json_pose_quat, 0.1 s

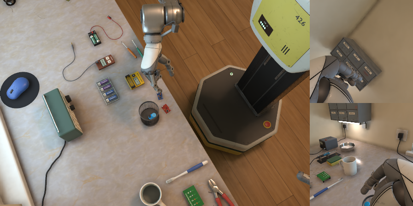R 483 -81 972, -24 55 -80, 90 44 3, 42, tips 12 11 134, 16 91 135, 7 47 80, -11 43 71. L 461 407 1313, 72 -65 -25, -65 -75 7, 104, tips 9 10 133, 25 -112 135, 6 -113 135, -11 -113 131. Camera 683 264 1864, -13 -31 -94, -88 47 -3
{"right": {"position": [0.483, -0.081, 0.972], "rotation": [0.259, -0.499, -0.807, -0.179], "gripper": 0.042, "thumb": [0.012, 0.011, 0.134], "index": [0.016, 0.091, 0.135], "middle": [0.007, 0.047, 0.080], "ring": [-0.011, 0.043, 0.071]}, "left": {"position": [0.461, 0.407, 1.313], "rotation": [0.241, 0.747, -0.256, 0.564], "gripper": 0.104, "thumb": [0.009, 0.010, 0.133], "index": [0.025, -0.112, 0.135], "middle": [0.006, -0.113, 0.135], "ring": [-0.011, -0.113, 0.131]}}

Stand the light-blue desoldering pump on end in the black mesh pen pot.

{"done": true}
